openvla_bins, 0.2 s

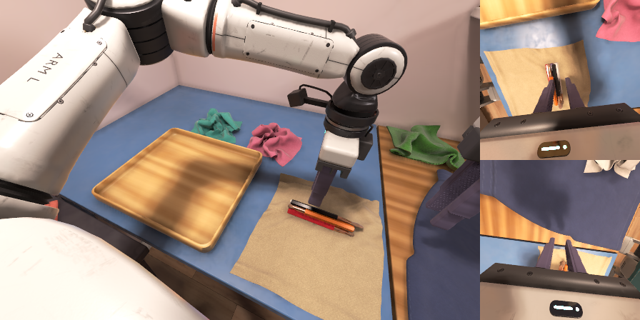R 354 93 351, 0 75 67, -42 60 -68, 28. L 165 71 426, 0 74 67, 42 -61 67, 29. Base. Head 32 42. Camera 397, 0 -74 -67

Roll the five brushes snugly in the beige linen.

113 121 154 128 128 128 57 121 114 143 128 128 128 58 128 128 128 128 128
